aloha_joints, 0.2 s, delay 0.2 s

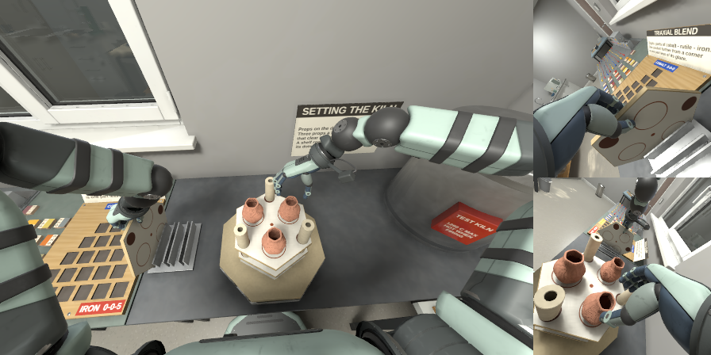R joints 136 44 54 113 31 -40 -72, 411 -95 307, -21 6 -98, 26 96 0, 59, tips 12 3 104, 18 75 105, 3 75 105, -11 75 102. L joints 142 16 16 124 67 -8 76, 413 368 213, 7 10 -99, 0 -99 -10, 5, tips 12 -29 104, 18 -46 105, 3 -47 105, -11 -47 103. Torso joints 728. Base. Head -4 49. Camera 132 -6 698, 66 -5 -75, -7 -100 0
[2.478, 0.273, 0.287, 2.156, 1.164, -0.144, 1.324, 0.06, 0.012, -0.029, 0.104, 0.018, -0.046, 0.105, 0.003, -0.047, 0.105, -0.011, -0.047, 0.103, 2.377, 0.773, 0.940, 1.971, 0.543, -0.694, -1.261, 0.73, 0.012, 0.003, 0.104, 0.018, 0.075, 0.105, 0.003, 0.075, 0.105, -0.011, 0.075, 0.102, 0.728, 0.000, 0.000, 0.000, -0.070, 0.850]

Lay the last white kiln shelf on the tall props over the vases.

[2.478, 0.273, 0.287, 2.156, 1.163, -0.144, 1.324, 0.00, 0.016, -0.057, 0.091, 0.017, -0.032, 0.098, 0.004, -0.039, 0.102, -0.010, -0.041, 0.100, 2.396, 0.766, 0.948, 1.952, 0.555, -0.732, -1.241, 0.62, 0.012, 0.010, 0.104, 0.018, 0.069, 0.105, 0.003, 0.069, 0.105, -0.011, 0.070, 0.102, 0.728, 0.000, 0.000, 0.000, -0.070, 0.850]
